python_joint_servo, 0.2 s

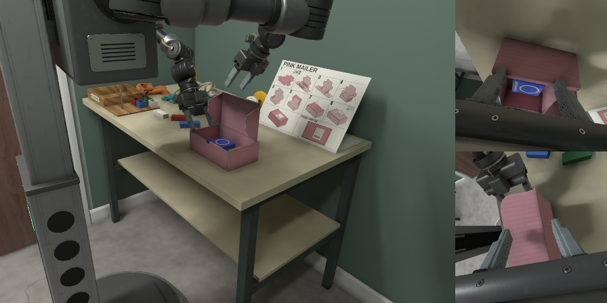R joints 83 12 -85 82 -70 17 70, 499 33 244, -26 48 -84, 97 10 -24, 60. L joints 71 41 -109 113 -33 -13 63, 416 122 82, 5 -54 -84, 100 9 0, 72. Torso joints 841. Base. Camera -177 -891 521, 52 74 -42, 83 -56 3
right.servo_j([1.449, 0.203, -1.486, 1.435, -1.221, 0.298, 1.228])
right.gripper.move(0.060)
left.servo_j([1.237, 0.713, -1.909, 1.974, -0.572, -0.231, 1.103])
left.gripper.move(0.072)
torso.move(0.841)
base.move(0.000, 0.000, 0.000)

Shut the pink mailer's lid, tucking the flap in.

right.servo_j([1.450, 0.201, -1.488, 1.426, -1.221, 0.303, 1.222])
left.servo_j([1.226, 0.698, -1.915, 1.953, -0.574, -0.234, 1.102])
